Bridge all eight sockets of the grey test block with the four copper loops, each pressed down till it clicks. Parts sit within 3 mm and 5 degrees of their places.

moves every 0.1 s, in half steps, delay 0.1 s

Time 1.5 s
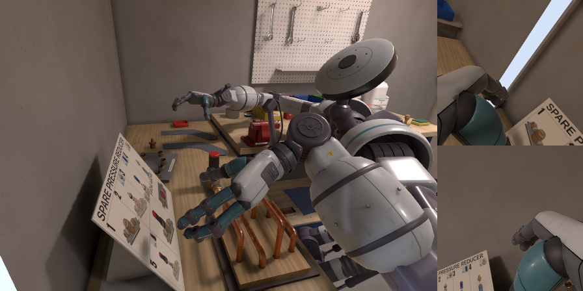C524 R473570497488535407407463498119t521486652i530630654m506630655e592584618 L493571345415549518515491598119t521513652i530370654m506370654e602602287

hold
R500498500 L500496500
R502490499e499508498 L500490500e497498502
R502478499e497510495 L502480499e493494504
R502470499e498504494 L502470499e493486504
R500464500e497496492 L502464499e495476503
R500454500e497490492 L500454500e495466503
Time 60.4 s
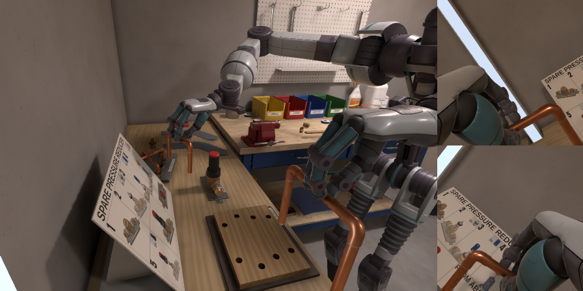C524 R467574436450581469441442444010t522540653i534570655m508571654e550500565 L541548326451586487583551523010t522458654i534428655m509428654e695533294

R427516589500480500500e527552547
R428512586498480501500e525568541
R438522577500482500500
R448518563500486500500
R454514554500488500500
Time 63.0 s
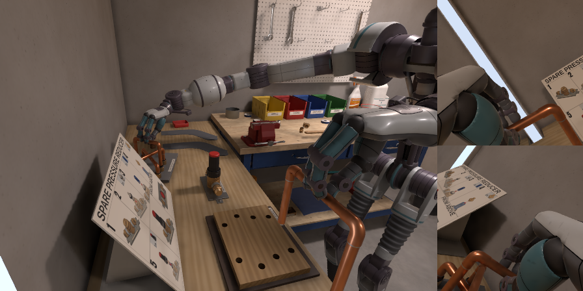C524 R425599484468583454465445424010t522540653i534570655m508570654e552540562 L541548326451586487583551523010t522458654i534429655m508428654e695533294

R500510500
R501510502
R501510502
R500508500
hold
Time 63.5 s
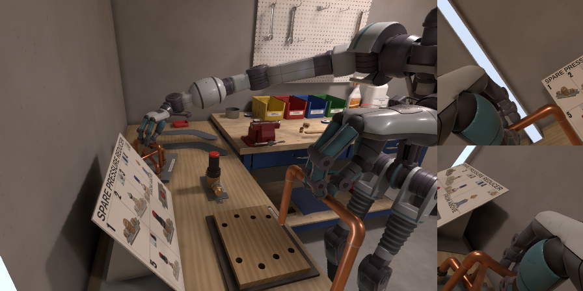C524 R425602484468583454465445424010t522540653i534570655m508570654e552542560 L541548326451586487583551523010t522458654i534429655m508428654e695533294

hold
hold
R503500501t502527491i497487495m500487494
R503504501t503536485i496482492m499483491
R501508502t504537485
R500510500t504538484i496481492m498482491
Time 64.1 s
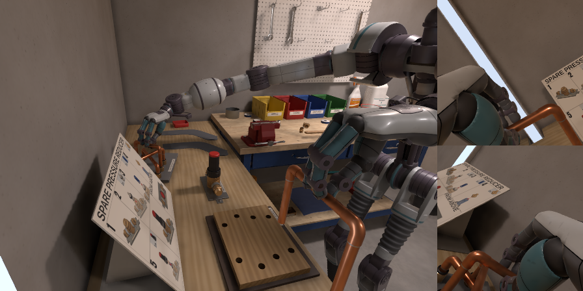C524 R425603484468583454465445424009t522540653i534570655m509570654e552542560 L541548326451586487583551523010t522458654i534429655m508428654e695533294

R500512500
R500512500
R500510500
R501512502
R501518502
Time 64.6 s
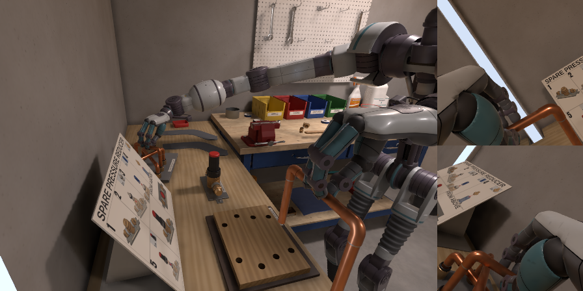C524 R425605484468583454465444425009t522540653i535569655m508570654e551544559 L541548326451586487583551523010t522458654i534429655m508428654e695533294

R500522500
R500526500
R500530500
R500534500
R497502499 L496500501
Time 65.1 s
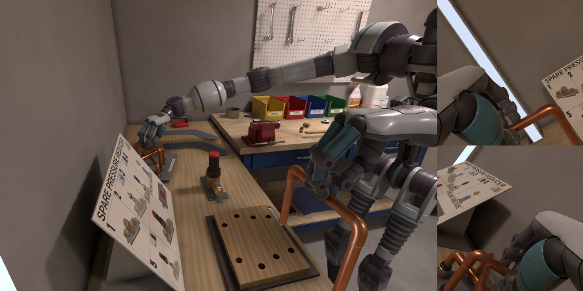C524 R425606484467582454465444425009t521542652i535570655m508571654e551545558 L541548326451586487583551523010t522458654i534429655m508428654e695533294

R497500499
hold
hold
hold
hold
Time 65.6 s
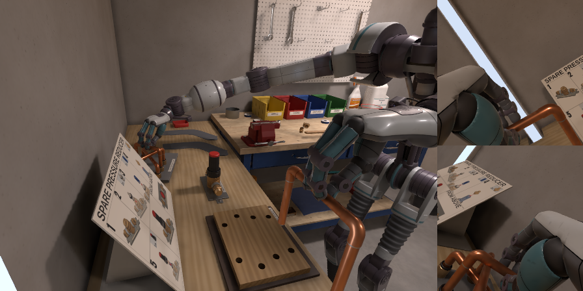C524 R425606484468583454465445424009t522542652i536570655m508571654e551544559 L541549326451586487583551523010t522458654i534429655m508428654e695534294

R500496500499500498500
R500492500
R500490500
hold
hold
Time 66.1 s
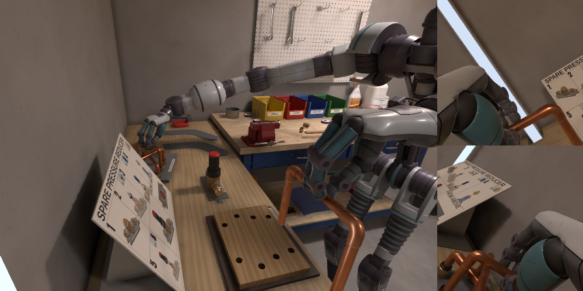C524 R425605484468583454465445425009t522541653i535570655m508571654e552544560 L540549326451586487583551523010t522458654i534429655m508428654e695534294

hold
R500496500t503529489i496486494m499487494 Lt503478492m500507497
R500500500t501510497i498495498m500495498
Rt500499500i500501500m500501500
hold
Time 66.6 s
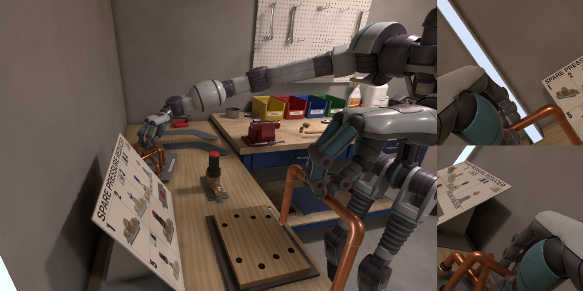C524 R425605484468583454465444425011t521539653i535570655m508571654e552544559 L541548326451586487583551523010t521458653i534428655m509427654e695533294

Ri501501500m500501500
R501502502t500501500i500501500m500501500
Rt500499500i500503500m500503500
Rt500495499i499509499m500508499
Rm500507500
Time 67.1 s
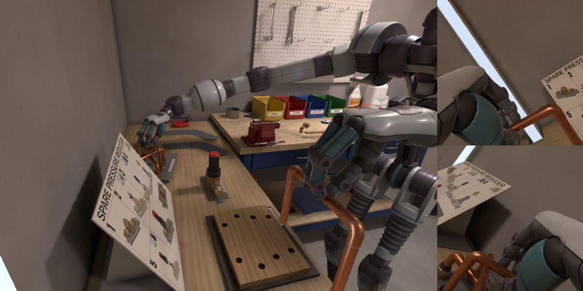C524 R425605484468583454465444425016t522537653i535573655m508574654e551544559 L541549326451586487583551523010t521458653i534428655m509427654e695534294

Rt500498500i499506500
R501498502t500501501m501501501
R507484510t500503500i499500500
R513466520
R527446526t500502500 L501498502
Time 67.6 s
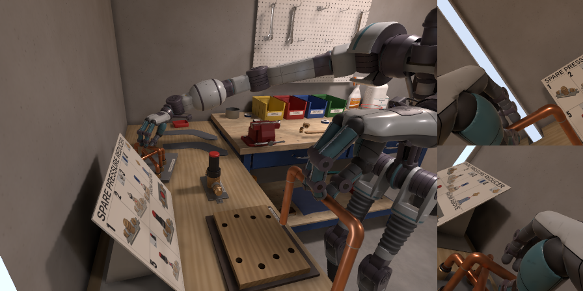C524 R426603485468583454465445425024t522535653i534580655m509580655e552543560 L541549326451586487583551523010t521458653i534428655m509427654e695534294

R537434523
R550422517
R556416508
R557416506
R554422505
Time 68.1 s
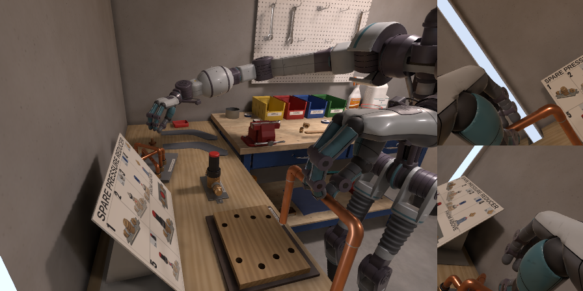C524 R437585489468583454465445425023t522537653i534580654m509580655e560532578 L541549326451586487583551523010t521458653i534428655m509427654e695534294

R542440506
R528458503
R514480500
hold
hold
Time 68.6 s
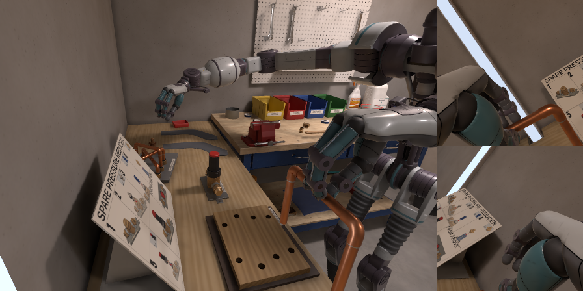C524 R445573490468583454465445425023t522537653i534580654m509580655e567524588 L541549326451586487583551523010t521458653i534428655m509427654e695534294

hold
B500500499
B502501492
R501500502 B505501480
B509502464
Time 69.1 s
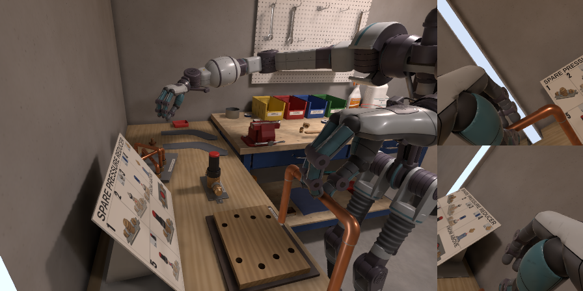C524 R445573493467583454464445425023t522537653i534580654m509580655e567524588 L539548328451586488583551522010t521458653i534428655m509427654e694534294

B513503450
B516504438
B518504430
B519504425
B519504423
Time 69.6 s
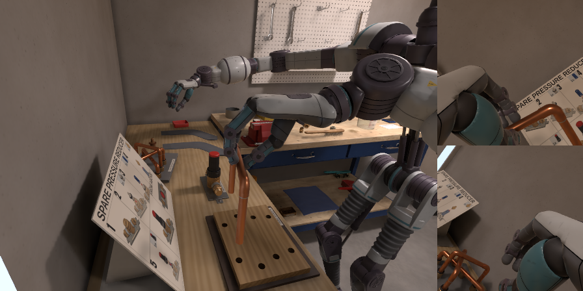C524 R450573536459583462449445434023t522537653i534580654m509580655e587524603 L508549355449586498586551505010t521458653i534428655m509427654e657534290

B518504425
B517504430
B515503438
B513503449
B510502463
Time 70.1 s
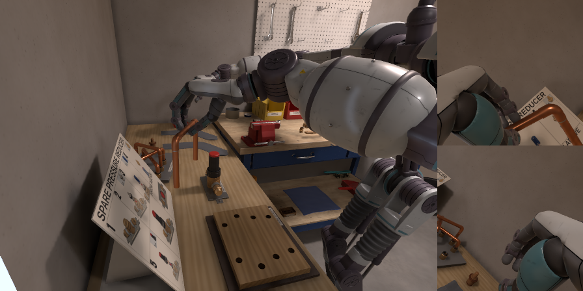C524 R468573586451583473435444449023t522537653i534580654m509580655e619524617 L480549396451586511585550483010t521458653i534428655m509427654e606534297

B506502478
hold
hold
hold
hold
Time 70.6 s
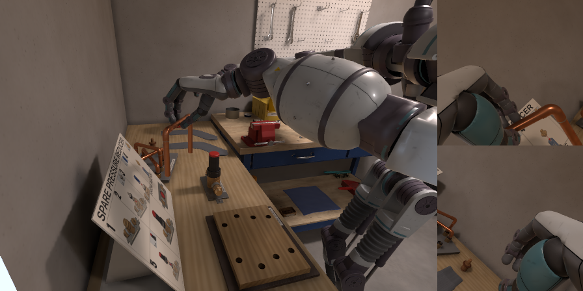C524 R474573595449583476432444452023t522537653i534580654m509580655e628524619 L475549406451586513584551479010t521458653i534428655m509427654e592534301

hold
hold
hold
hold
hold
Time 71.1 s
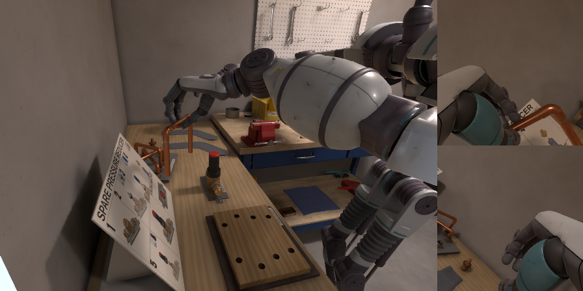C524 R474573596449583476432445452023t522537653i534580654m509580655e628524619 L475549406451586513584551479010t521458653i534428655m509427654e592534301

L491502518
L479508540
L462514566500502500500
L452516583500504500500
L447516593e423530573
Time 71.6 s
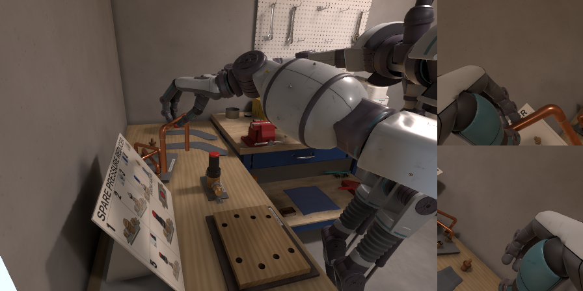C524 R474573595449583476432445452023t522537653i534580654m509580655e628524619 L470551415451586514583551478010t521458653i534428655m509427654e586537306

L448514595498502501500e424524577
L448510595498502501500e426522580
L448508595500502500500e431520584
L446504596500502500500e435516586
L444500597501504502500e439510589
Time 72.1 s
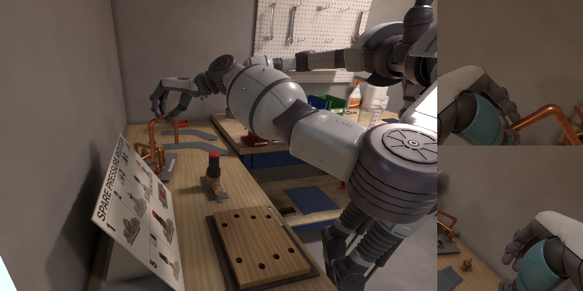C524 R474573595449583476432445452023t522537653i534580654m509580655e628524619 L456554439453587515583550476010t521458653i534428655m509427654e567544326

L446506596e442510589
L446508596e447508590
L448512595499502503500
L448522592499504503500
L451540588500504500500
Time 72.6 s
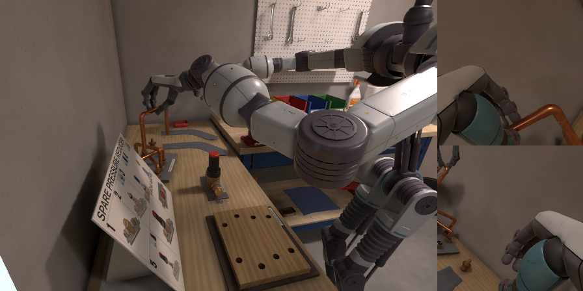C524 R474573596449583476432444452023t522537653i534580654m509580655e628524619 L442556464453587516583550473010t521458653i534428655m509427654e552546350

L452548583
L455556580501502502500e477518585
L457564576e483518583
L460568570499502503500
L463564563
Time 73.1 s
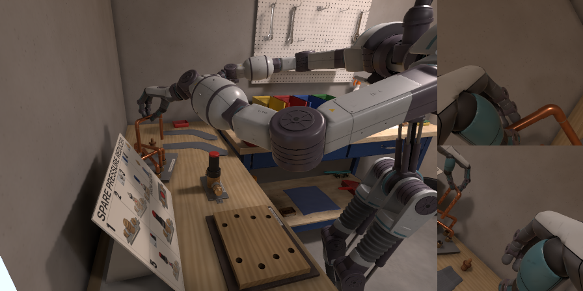C524 R474573596449583476432445452023t522537653i534580654m509580655e628524619 L430571486454587517582549472010t521458653i534428655m509427654e545550373

L473566547501502502500
L484564530t504479493m499508496
L493552512
L498538501e506514508
L502522499e503506501
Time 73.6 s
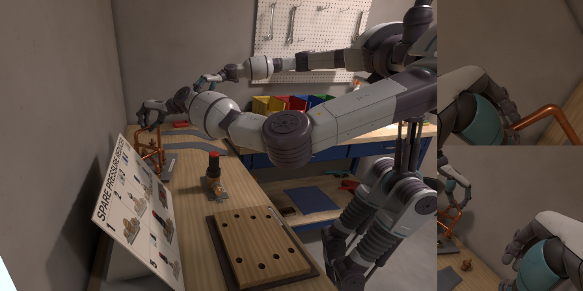C524 R474573596449583476432445452023t522537653i534580654m509580655e628524619 L425586495454587518582550471010t521458653i534428655m509427654e545556387

hold
hold
L500498500
hold
hold
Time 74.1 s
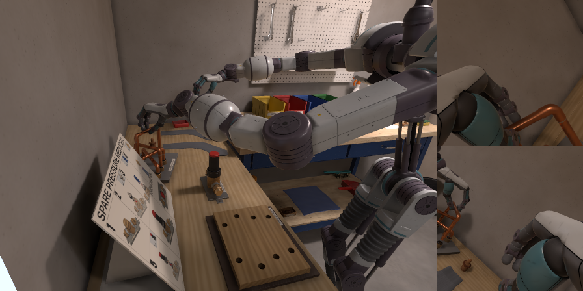C524 R474573596449583476432445452023t522537653i534580654m509580655e628524619 L425588495453587518582550471010t521458653i534428655m509427654e545557388

hold
L499498503501498497500
L499500503502498496500
L501504504
L502510499
L502512499
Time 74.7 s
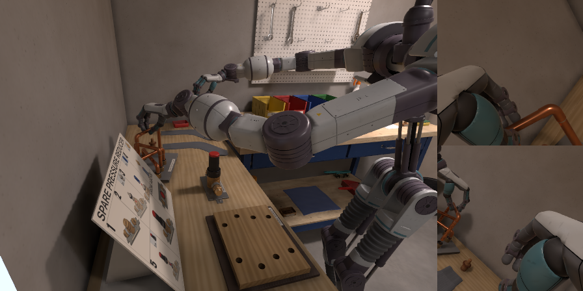C524 R474573596449583476432445452023t522537653i534580654m509580655e628524619 L425589495455587518583549472010t521458653i534428655m509427654e545557388

L499510498
L500510500
L501510502
L502512499
L502512499
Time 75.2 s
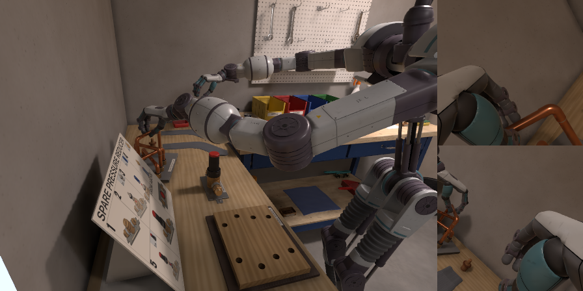C524 R474573596449583476432445452023t522537653i534580654m509580655e628524619 L425592495455587518583549472010t521458653i534428655m509427654e546559389

L501512497
L500506500
L500502500
hold
hold
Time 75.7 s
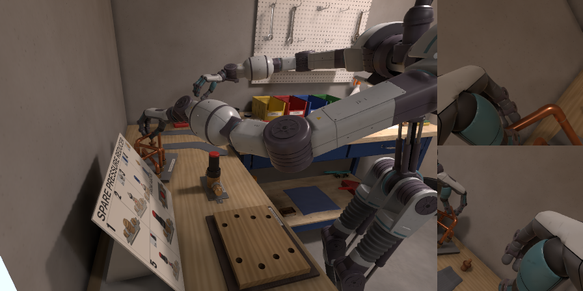C524 R474573596449583476432445452023t522537653i534580654m509580655e628524619 L425594495455587518583549472010t521458653i534428655m509427654e546560389

L502502499t505470488i496516493m499512494
L500506500t506463484i496519492m499515493
L500510500t506463483m499516492
L500510500t507462483i496521491
L502510499
L501510502
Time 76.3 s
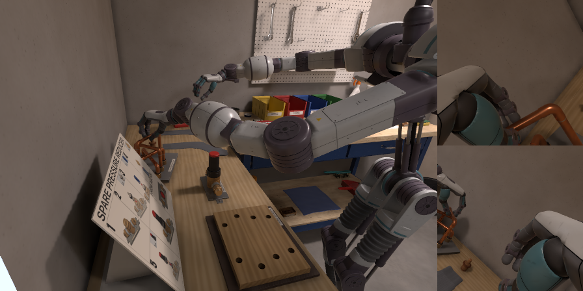C524 R474573596449583476432445452023t522537653i534580654m509580655e628524619 L425596495455587518583549472009t521457653i533429655m509428654e547561390

L501510502
L502512499
L499516498
L499520498
L499526498
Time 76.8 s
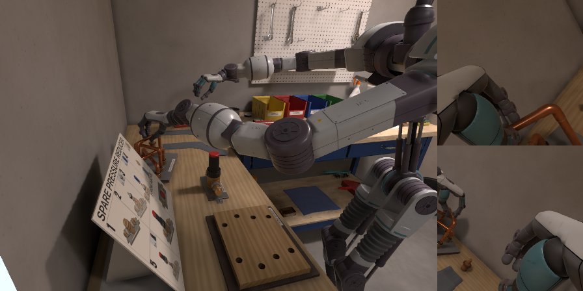C524 R474573595449583476432445452023t522537653i534580654m509580655e628524619 L425597495454587519582549472009t521457653i533428655m509427654e547562390

L499530498
L499534498t505464484i497521492m498518492
R496504501 L496502501499500498500
hold
L496502501
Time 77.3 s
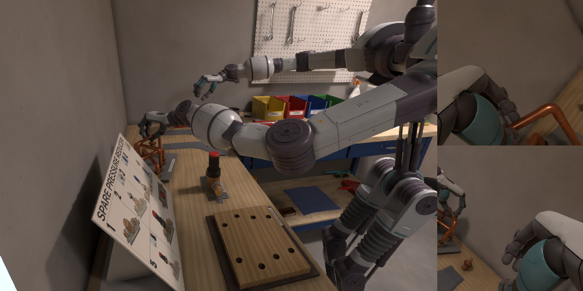C524 R475574595450583476432445452023t522537653i534580654m509580655e628524619 L425597495454587519582550472009t521456653i533428655m508427654e548563390

hold
hold
Lt505462483i497520492m499517492
L499502498
L499496498499498498500
L497492499
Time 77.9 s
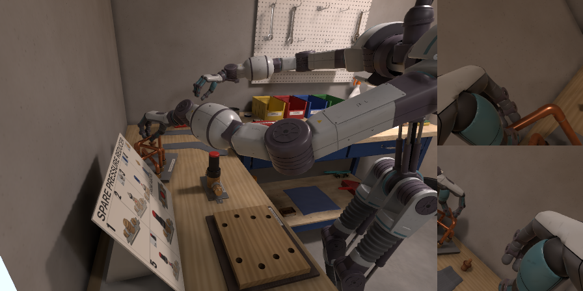C524 R474573596449583476432444452023t522537653i534580654m509580655e628524619 L425597495454587519582549472008t521457653i535428655m508427654e548563390

hold
L500492500
hold
hold
L500498500t503473490i497512495m500510495
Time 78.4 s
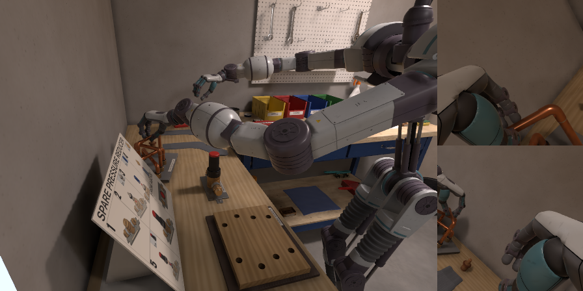C524 R474573596449583476432444452023t522537653i534580654m509580655e628524619 L425597495455587518583549472008t521458653i535429655m507428654e547562390

L500500500t501493498i499503499m500502499
Lt500500499i500499500m500499500
Lt500500499
L502502499t500499500i500499500m500499500
Lt500499500i500499500m500499500
R500500500 Lt500502500i500496500m500496500
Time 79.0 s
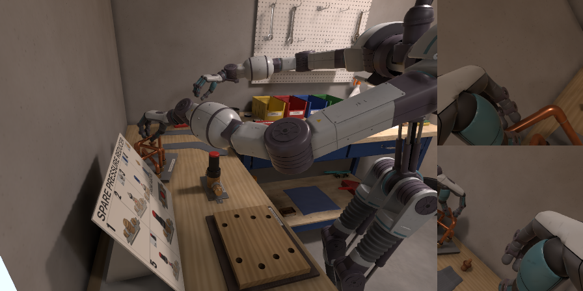C524 R474573595449583476432444452023t522537653i534580654m509580655e628524619 L425597495454587518583549472013t521461653i535428655m507427654e547562390

Lt500506500i500491500m500491500
Li499493500m501493500
Lt500502500i499496500m501497500
L502498499i499500500m501501500
L508486497
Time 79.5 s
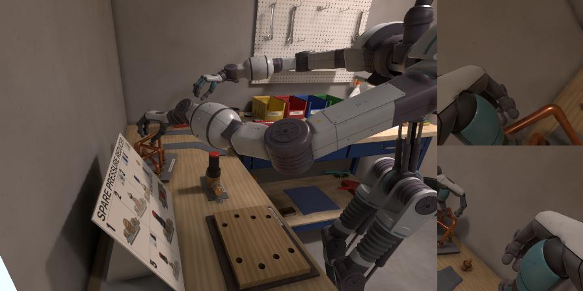C524 R474573595449583476432445452023t522537653i534580654m509580655e628524619 L425597495455587518583549472026t521465653i534419655m508419654e547562390

L516470494t500499500
L527454489e498484465
L538446485
L547438481
L554438476
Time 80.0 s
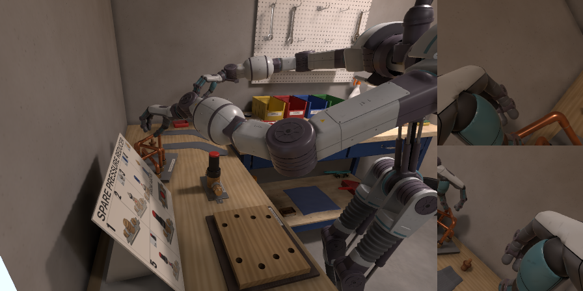C524 R474573596449583476432444452023t522537653i534580654m509580655e628524619 L430588493454587518583549472024t521464653i534420655m509420654e547560384

L557436477
L553442479e504482452
L541456485
L526470488
L514486496
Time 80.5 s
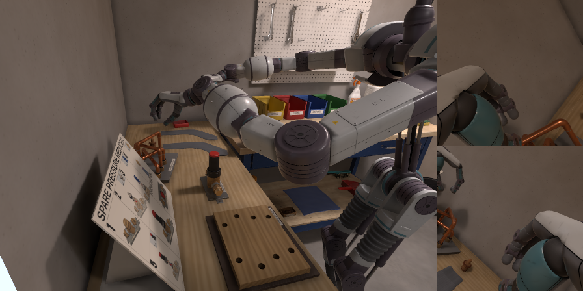C524 R474573595449583476432444452023t522537653i534580654m509580655e628524619 L443573487454587518582549473024t521464653i534420655m509420654e549557371

hold
hold
hold
hold
hold
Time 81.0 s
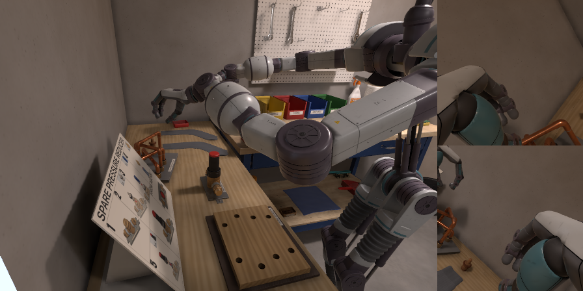C524 R474574596449583476432445452023t522537653i534580654m509580655e628524619 L445572487454587518583549472024t521464653i534420655m509420654e549557370

hold
hold
hold
hold
hold
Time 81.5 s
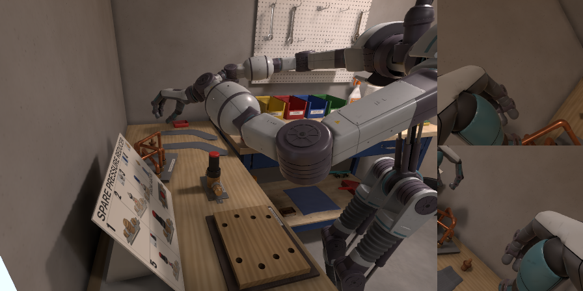C524 R474573596449583476432445452023t522537653i534580654m509580655e628524619 L445572487455587518583549472024t521464653i534420655m509420654e549557370

done
